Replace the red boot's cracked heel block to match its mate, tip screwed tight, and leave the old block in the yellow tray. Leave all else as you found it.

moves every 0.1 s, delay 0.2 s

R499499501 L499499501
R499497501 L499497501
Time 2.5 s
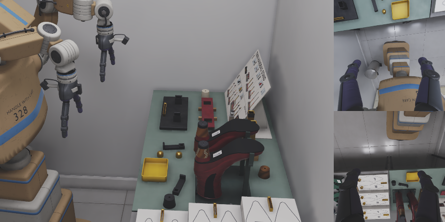C531 R424683540500600501514499599126t500426646i500574647e371615517 L444673616500600500485500401126t500575646i500426647e389616649

R498491501e507497499 L498492501e499492503
R498484501e510492496 L498485501e498483505
R498479501e510486497 L498478501e499479502
R499474501e507482502 L498473501e500480497
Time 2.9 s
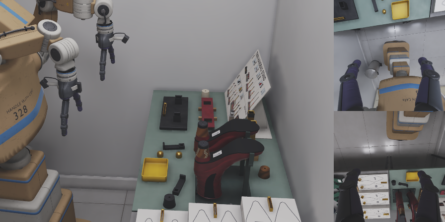C531 R424679540500600501515499599126t500426646i500574647e373613516 L444670616500600500485500401126t500575646i500426647e388612650

R499473501e504480505 L499473501e501481495
R499475501e502479505 L499475501e503482495
R499476501e501479504 L499476501e503482495
R499478501e501479502 L499478501e502482496
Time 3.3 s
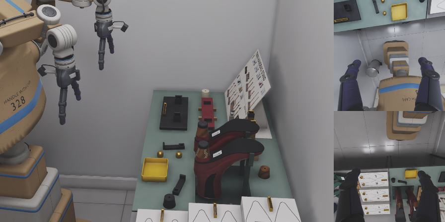C531 R424668540500600501514499599126t500426646i500574647e374604517 L443659616500600500485500401126t500575646i500426647e388603648

R499477500e501479502 L499477501e502481497
R498477500e501479502 L499477501e502481496
R498476501e501479502 L499477501e502481496
R499476501e502479503 L499477500e502481497
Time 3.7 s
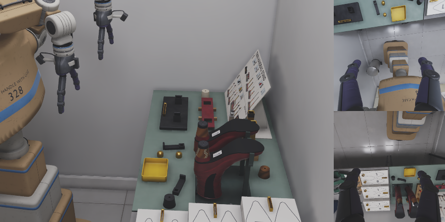C531 R424658540500600501515499599126t500426646i500574647e374594517 L444649617500600500485500401126t500575646i500426647e388594647

R499478501e502479502 L499477500e502480498
R499482501e503481498 L498481501e503480500
R499488501e504486497 L498488501e504485501
hold
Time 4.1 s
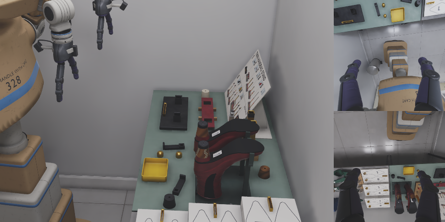C531 R424649540500600501514499599126t500426646i500574647e374585517 L443640616500600500485500401126t500575646i500426647e388584647

hold
hold
hold
hold
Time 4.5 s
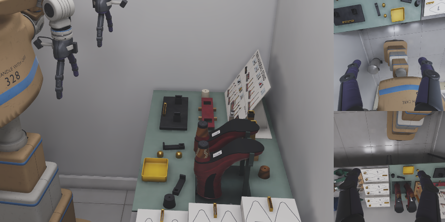C531 R424648540500600501514499599126t500426646i500574647e374583516 L444639616500600500485500401126t500575646i500426647e389582647

R498498501
B501503495
B504507487
B507512478
B510517469
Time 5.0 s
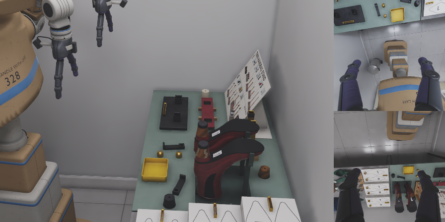C531 R423648540500600501516499599126t500426646i500574647e373583517 L444639615500600500484500401126t500575646i500426647e390582648

B512521461
B515525453
B518529447
B520533439
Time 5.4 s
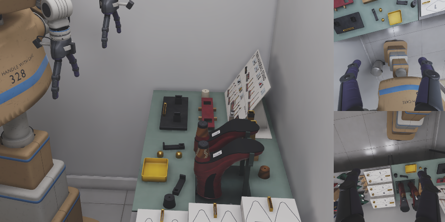C531 R423648539500600501527499596126t500426646i500574647e370583522 L452639612500600500473500404126t500575646i500426647e402583650

B522535433
B524538427
B525540425
B526542422
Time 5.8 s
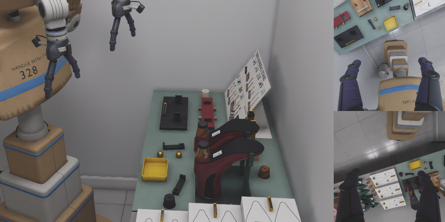C531 R421648537500600501546499589126t500426646i500574647e366583531 L464639603500600500454500411126t500575646i500426647e423583650

B528543419
B527542420
B527543419
B527542420
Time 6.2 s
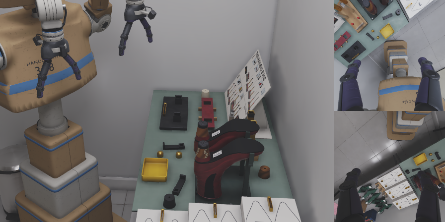C531 R418648536500600501566499575126t500426646i500574647e363583543 L476639590500600500434500425126t500575646i500426647e447583645

B526540424
B524538428
B523536432
B521534437
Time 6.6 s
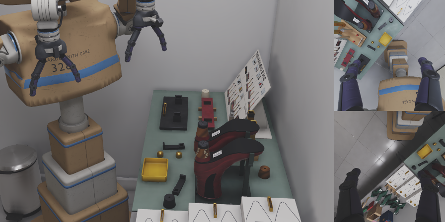C531 R415648536500600501582499557126t500426646i500574647e363583555 L484639574500600500418500443126t500575646i500426647e469583635

B519532441
B517527448
B514523457
B511519466
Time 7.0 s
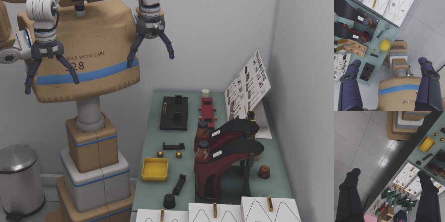C531 R413648536500600500591499542126t500426646i500574647e365583564 L488639561500600500409500458126t500575646i500426647e484582624

B508514474
B505509483
B502504492
hold
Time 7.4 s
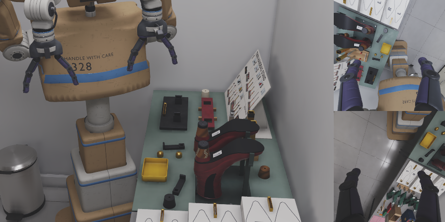C531 R412648536500600500594499534126t500426646i500574647e367583569 L489639555500600500406500466126t500575646i500426647e490582618

hold
L500499501
hold
hold
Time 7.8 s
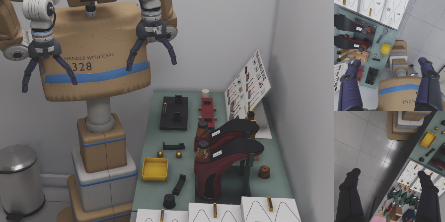C531 R411648536501600500594499534126t500426646i500574647e367583569 L488639554500600500406500467126t500575646i500426647e490582617

hold
hold
L509512502500498500500t500498500i500503500
L519527501500496500500t500488500i500512500
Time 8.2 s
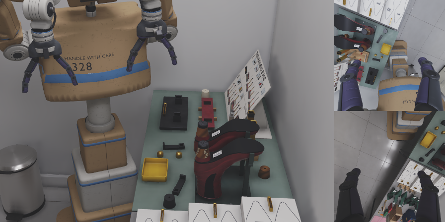C531 R412648536501600500594499534126t500426646i500574647e367583569 L488639554500600500406500467126t500575646i500426647e490582617

L529540500500495500500t500488500i500512500
L534546500499494500500t500490500i500511500e549516484
L535550501499493500500t500493500i500511500e552522483
L536551502500493500500t500494500i500511500
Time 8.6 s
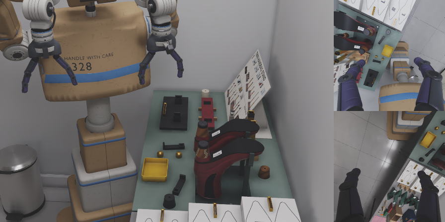C531 R412648536501600500594499534126t500426646i500574647e367583569 L499655554500600500408500460107t500562646i500439647e506586613

L535549501500493500500t500495500i500511500e541526488
L534549501499493499500t500494500i500511500e537529488
L534549500499493499500t500493500i500511500e534533489
L532547500499493500500t500492500i500511500e529534490
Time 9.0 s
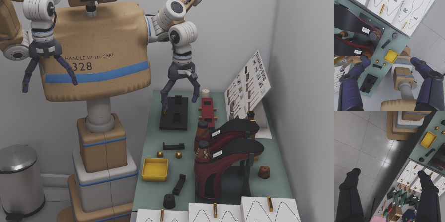C531 R412648536501600500594499534126t500426646i500574647e367583569 L515678554500600501413500450086t500555646i500452647e526597609

L530543501500494500500t500492500i500511500e523531492
L524535501499495499500t500492500i500505500e518528493
L518526500499496499500t500492500i500504500e513523495
L513518501t500492500
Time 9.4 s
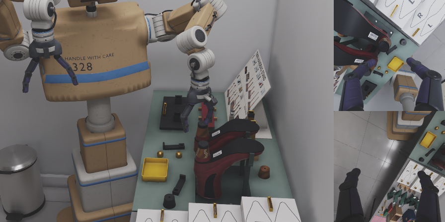C531 R412648536500600500594499534126t500426646i500574647e367583569 L528698553500600500418500442064t500545646i500464647e537610606

L506509501500499500500t500498500i500507499
Lt500484497i500526493
Lt500494499i500508499
Lt500499500i500493501
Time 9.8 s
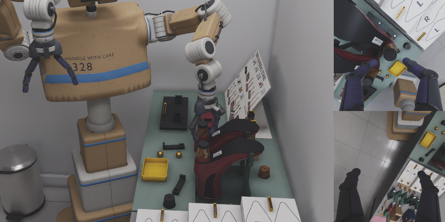C531 R412648536500600500594499534126t500426646i500574647e367583569 L532703553500600500420500440046t500536646i500473645e539615605

hold
hold
L499498502
L498497502
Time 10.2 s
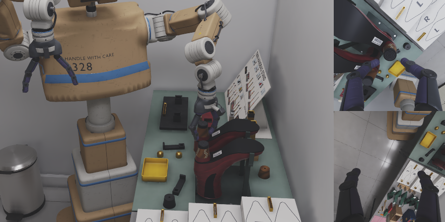C531 R412648536500600500594499534126t500426646i500574647e367583569 L532703553500600500420500440050t500534646i500468646e539614605

hold
hold
hold
L499506501499518500500e501507496
L499513501499536500500e503512495
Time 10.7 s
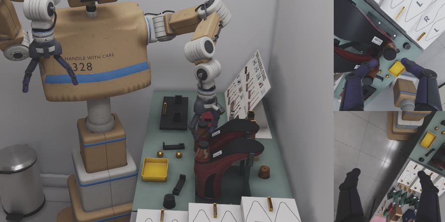C531 R412648536500600500594499534126t500426646i500574647e367583569 L532702553500600500420500440052t500534646i500466646e539614605

L500516501500544500500e502514494
L500516500500545500500
L499514500499540500500
L499510501499531500500
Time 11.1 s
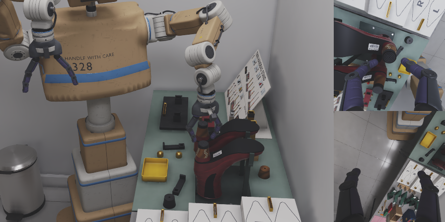C531 R412648536500600500594499534126t500426646i500574647e367583569 L532708553500600500401500488052t500534646i500466646e541619604

L499505501499518500500
hold
hold
hold
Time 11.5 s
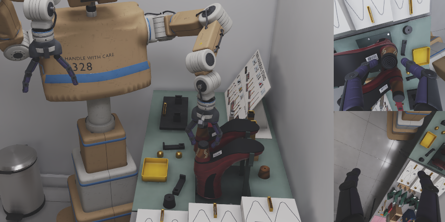C531 R412648536500600500594499534126t500426646i500574647e367583569 L532713553500600499403500526052t500534646i500466646e540619603

Lt500495500i500505500
hold
Lt500495500i500505500
L499499502500499500500t500495500i500505500
Lt500495500i500505500
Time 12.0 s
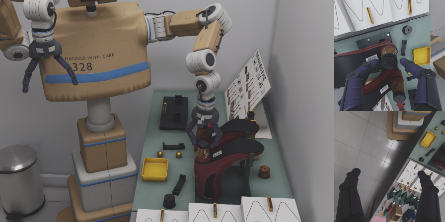C531 R412648536500600500594499534126t500426646i500574647e367583569 L532713553499600499403500526044t500530646i500470646e540619603

L499498501t500495500i500505500
Lt500495500i500501500
L499498501500499499500t500497499i500504499
Lt500492497i500513496
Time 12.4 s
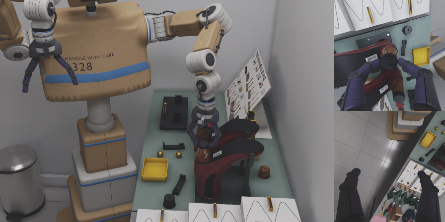C531 R412648536500600500594499534126t500426646i500574647e367583569 L532713553499600499403500525035t500525646i500474647e541619603

L500499501500496500500t500486495i500521493
L500499501500476500500t500485495i500523492
L499498501500455500500t500484495i500523492
L499498501500445500500
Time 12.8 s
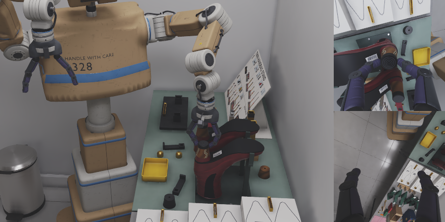C531 R412648536500600500594499534126t500426646i500574647e367583569 L532713553500600500402500518032t500524646i500476646e541620603

L499498501500443500500
L499498501500444500500
L499498501500443500500
L500498501500443500500e499503498
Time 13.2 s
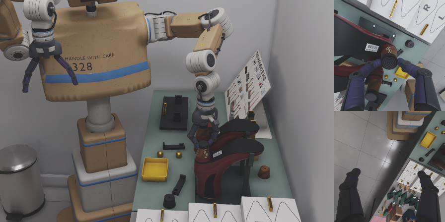C531 R412648536500600500594499534126t500426646i500574647e367583569 L532713553500600500419500441032t500524646i500476646e543624603

L500498502500443500500
L499498502500443500500e497500497
L500498502501444500500
L500498502501444500500e496499497
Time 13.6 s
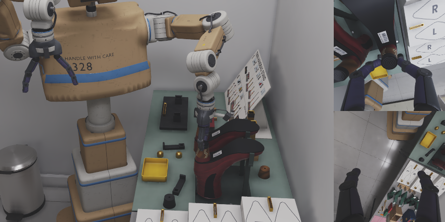C531 R412648536500600500594499534126t500426646i500574647e367583569 L532713553500600500492500400032t500524646i500476646e543625603

L499498502500443500500e496498497
L499498502500444499500e497499498
L499498502500443500500e497501497
L499498502500443500500
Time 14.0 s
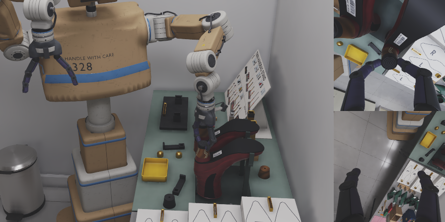C531 R412648536500600500594499534126t500426646i500574647e367583569 L532713552500600500569500428032t500524646i500476646e543625603

L499498502500443500500e498501498
L499498502500443501500e498500498
L499497502500443501500e497499497
L499498502500444500500
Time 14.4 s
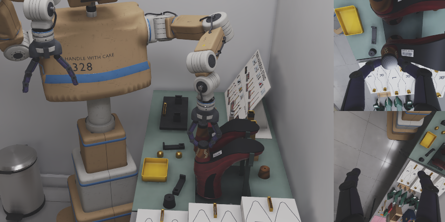C531 R412648536500600500594499534126t500426646i500574647e367583569 L532713552500600500600500505032t500524646i500476646e543625603

L499498502500444500500e498501498
L498498502500442500500e497499498
L498497502500443500500e498500498
L498498502500443501500e498500498
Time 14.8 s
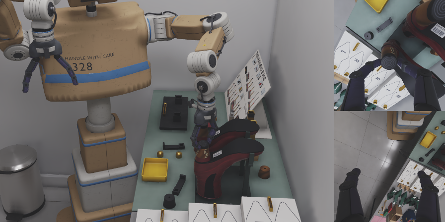C531 R412648536500600500594499534126t500426646i500574647e367583569 L532713552500600500562500578032t500524646i500476646e543625603

L498498502500443501500
L498497501500444500500e500505498
L498498501500448500500e498500498
L498498501500467500500
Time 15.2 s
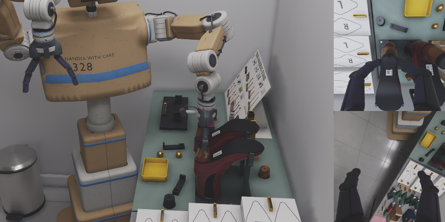C531 R412648536500600500594499534126t500426646i500574647e367583569 L532713553499600500481500598032t500524646i500476646e544626603

hold
L499498501500498500500
hold
Lt500488496i500517495
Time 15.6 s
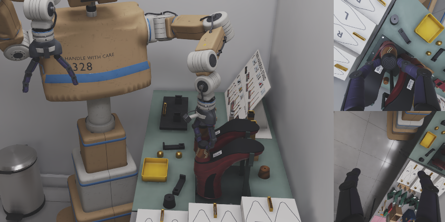C531 R412648536500600500594499534126t500426646i500574647e367583569 L532713553499600500444500583032t500524646i500476646e543626603

Lt500496499i500506499
Lt500501500i500499500
Lt500503500i500497500
L499498501500505500500t500505500i500495500
L499498501500525500500
L499499501500545500500t500503500i500498500
L499499502500555500500e493490498
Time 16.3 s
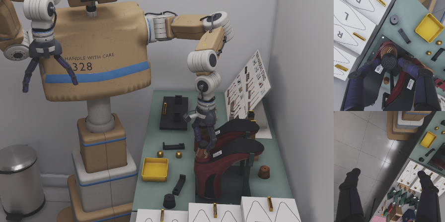C531 R412648536500600500594499534126t500426646i500574647e367583569 L532712553499600500451500587040t500528646i500472647e543625603

L499498501499557500500
L499498501499557500500e495496497
L499499501500556500500
L499499502500557499500e497501497
